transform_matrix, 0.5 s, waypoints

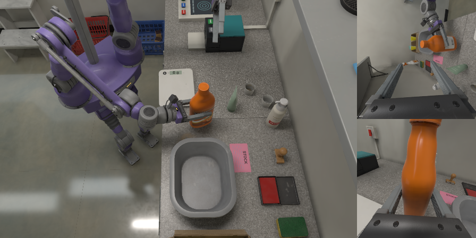R 517 122 151, 40 88 -26, 91 -42 1, 60. L 447 247 396, 58 -68 -45, -39 25 -89, 76. Camera 852 -329 1047, -36 33 -87, 71 70 -3
right matrix: 0.105 0.908 0.405 0.517 0.240 -0.418 0.876 0.122 0.965 0.005 -0.263 0.151; gripper: 0.060
left matrix: -0.712 -0.389 0.585 0.447 -0.692 0.250 -0.677 0.247 0.117 -0.887 -0.447 0.396; gripper: 0.076

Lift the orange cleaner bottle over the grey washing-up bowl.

right matrix: 0.055 0.883 0.465 0.520 0.364 -0.452 0.815 0.068 0.930 0.125 -0.346 0.205; gripper: 0.054
left matrix: -0.856 -0.055 0.514 0.453 -0.448 0.576 -0.684 0.212 -0.258 -0.816 -0.518 0.399; gripper: 0.062
